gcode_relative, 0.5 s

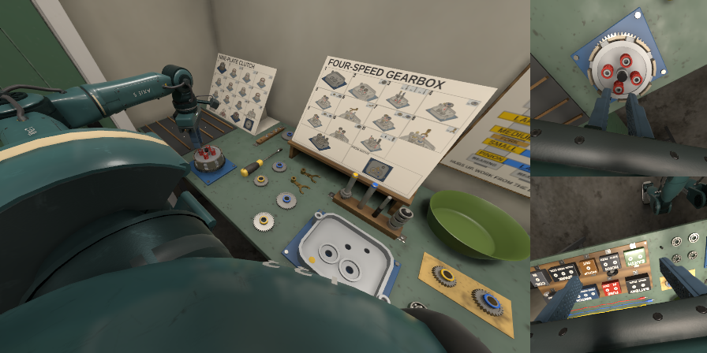R 191 -453 352, 0 0 -100, 0 100 0, 110. L 300 595 115, -1 0 -100, -70 -72 0, 23. Base. Head 44 46. Camera 87 56 487, 50 48 -72, 69 -72 0

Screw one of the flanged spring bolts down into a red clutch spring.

T2 G91 G1 X-0.2 Y-0.1 Z0.6
M100 (base) 0.0 9.0 -0.5
